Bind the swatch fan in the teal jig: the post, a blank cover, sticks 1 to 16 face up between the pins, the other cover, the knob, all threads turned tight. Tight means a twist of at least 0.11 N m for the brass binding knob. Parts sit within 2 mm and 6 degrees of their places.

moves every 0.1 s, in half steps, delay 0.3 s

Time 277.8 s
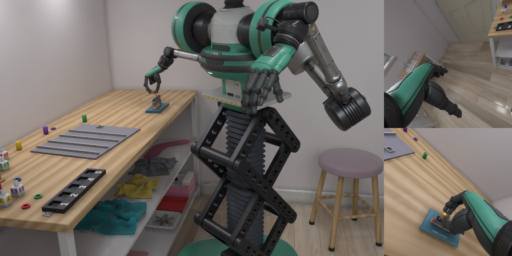C518 R445615765500600500403500524018t514530624i524563625m506563625r490543556l478542551e527568702 L538561479499600501579500561096t515512623i521394624m504394625r487393622l472396602e603578518

R502514500
R500508500
hold
R500500500
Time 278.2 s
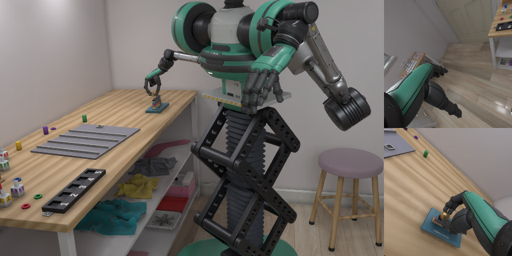C518 R445619765500600500403500524018t514530624i524563625m506563625r490543556l478542551e527570702 L538561479499600501579500561096t515512623i521394624m504394625r487393622l472396602e603578518

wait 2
R500500498
R500502498
R500504498
R500504500t500508498
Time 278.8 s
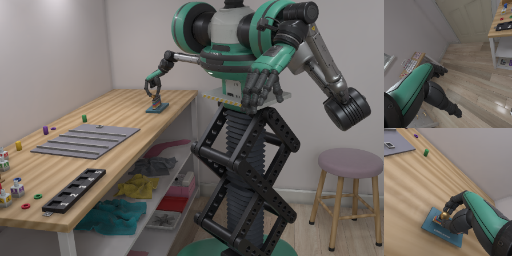C518 R445620765500600500403500524018t515530625i524563625m506563625r490543556l478542551e527570701 L538561479499600501579500561096t515512623i521394624m504394625r487393622l472396602e603578518

R500504500
R498504500
R500506500t501509497l501500500
R500500500t501510497i499496499m500496499
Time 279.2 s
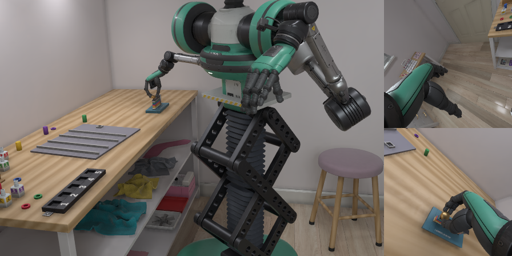C518 R445621765500600500403500524018t515530625i524563625m506563625r490543556l478542551e527570701 L538561479499600501579500561096t515512623i521394624m504394625r487393622l472396602e603578518

Ri499495499
hold
hold
hold
